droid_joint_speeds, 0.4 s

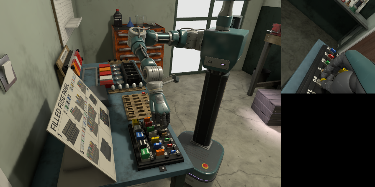R joints 98 41 -111 96 89 -33 8, 596 -39 61, 5 5 -100, 65 76 8, 0, tips 15 40 125, 24 55 126, 7 56 125, -10 42 57, -22 42 51. Torso joints 642. Camera 1115 226 556, -70 -51 -51, -59 81 0

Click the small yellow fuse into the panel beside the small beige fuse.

[0.01, -0.01, -0.06, 0.00, -0.01, 0.06, 0.01, 1.00, 0.003, 0.020, -0.012, 0.000, -0.012, -0.003, 0.001, -0.011, -0.004, 0.001, 0.002, -0.003, 0.000, 0.000, 0.000, 0.001]
